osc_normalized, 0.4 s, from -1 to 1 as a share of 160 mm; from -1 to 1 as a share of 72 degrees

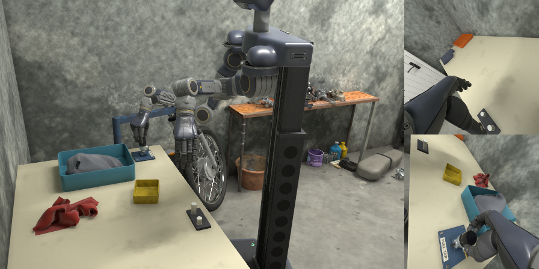R 514 -259 875, 0 -1 -100, 49 87 -1, 28, tips 12 26 124, 23 69 125, 6 69 125, -10 43 56, -22 42 51. L 356 282 1050, 5 -2 -100, -1 -100 2, 96, tips 15 12 123, 21 -106 124, 4 -106 125, -13 -107 122, -28 -104 102. Base. Camera 401 1377 1602, -10 -91 -39, -99 10 3

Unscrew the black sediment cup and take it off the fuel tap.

[0.002, 0.003, 0.002, 0.002, 0.000, 0.604, 0.74, 0.008, -0.005, 0.000, 0.000, 0.000, 0.000, 0.000, 0.000, 0.000, 0.000, 0.000, 0.000, 0.000, 0.000, 0.000, 0.000, 0.000, 0.000, 0.000, 0.000, 0.000, -1.00, 0.000, 0.000, 0.000, 0.000, 0.000, 0.000, 0.000, 0.000, 0.000, 0.000, 0.000, 0.000, 0.000, 0.000, 0.000, 0.000, 0.000, 0.000]
